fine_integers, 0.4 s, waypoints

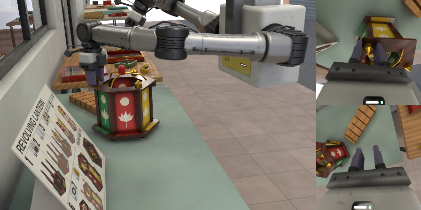R 416 -382 321, 49 -19 -85, -36 -93 0, 27. L 613 -87 206, 0 0 -100, -74 -67 0, 33. Base. Camera 768 1149 548, -28 -90 -35, -95 31 -3
41641,-38166,32105,28827,-5363,8139,2695,61312,-8732,20554,-28679,12742,-33,3269,0,0,0

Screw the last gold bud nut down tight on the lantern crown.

41645,-38165,32113,28825,-5362,8138,2695,61323,-8824,20604,-31348,-1640,-40,3269,0,-3,-1
